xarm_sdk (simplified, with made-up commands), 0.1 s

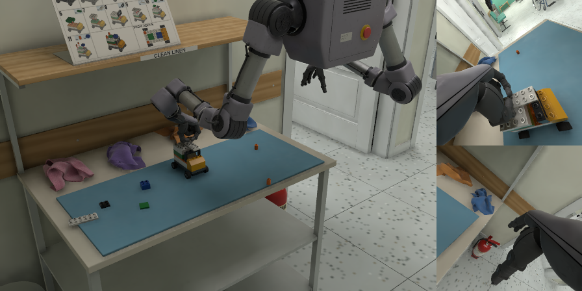R 330 -310 238, 0 0 -100, 100 0 0, 96, tips 15 -12 123, 26 105 124, 5 106 125, -16 106 122, -40 102 103. L 418 276 120, 0 0 -100, -18 98 0, 0, tips 15 -37 108, 22 -56 110, 5 -43 74, -11 -40 66, -27 -38 59. Base. Camera -998 1182 935, 72 -53 -44, -60 -80 -1
right.set_servo_cartesian([330.1, -310.4, 237.9, -179.8, 0.2, 90.1])
right.set_gripper_position(850)
right.move_thumb(15.0, -12.1, 123.1)
right.move_index(25.9, 105.4, 124.4)
right.move_middle(5.0, 106.3, 125.3)
right.move_ring(-16.1, 106.2, 121.7)
right.move_little(-39.7, 102.0, 103.2)
left.set_servo_cartesian([418.4, 276.2, 119.5, 180.0, -0.1, -169.6])
left.set_gripper_position(0)
left.move_thumb(15.2, -37.5, 108.2)
left.move_index(21.7, -56.3, 110.1)
left.move_middle(5.0, -43.3, 74.2)
left.move_ring(-11.3, -39.7, 66.1)
left.move_little(-27.1, -37.8, 59.2)
base.move(0.0, 0.0, 0.0)

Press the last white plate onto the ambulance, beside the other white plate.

right.set_servo_cartesian([329.9, -310.4, 237.3, -179.8, 0.2, 90.1])
left.set_servo_cartesian([417.9, 276.0, 120.3, 180.0, -0.1, -169.6])
left.move_thumb(15.0, -36.6, 108.7)
left.move_index(21.5, -56.7, 109.4)
left.move_middle(5.0, -43.4, 74.6)
left.move_ring(-11.4, -39.7, 66.5)
left.move_little(-27.1, -37.8, 59.5)
base.move(0.0, -0.2, 0.0)
